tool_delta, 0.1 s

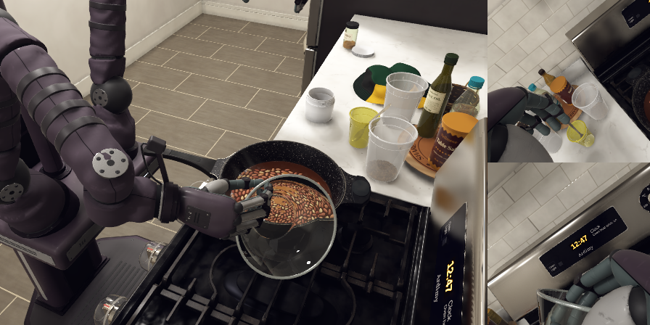R 28 502 523, 68 29 67, 70 1 -71, 0, tips 20 38 139, 22 53 142, 5 45 137, -11 45 134, -27 48 120. L 67 354 1012, 0 100 0, -91 0 41, 114, tips 15 24 137, 21 -109 141, 4 -109 140, -13 -110 136, -28 -111 118. Camera 760, 0 65 76, 100 0 0

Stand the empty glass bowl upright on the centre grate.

R481512489499489477501t494523490i498484493m500493496r500500500l499501500 L500500500
